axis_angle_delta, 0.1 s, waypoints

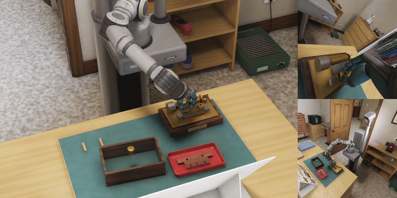R 520 38 95, 0 2 -100, -45 89 2, 16, tips 13 25 104, 20 53 105, 6 54 105. Base. Camera 1693 -472 1221, -73 23 -65, 33 94 -3

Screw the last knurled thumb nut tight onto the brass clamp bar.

position: 0.0 -0.1 -0.1; rotation: -0.13 0.01 -0.99 29.1; gripper: 0.0; thumb: 0.0 0.8 -0.2; index: -0.1 -0.5 -0.1; middle: 0.0 -0.3 -0.1
base: 0.0 0.0 0.0
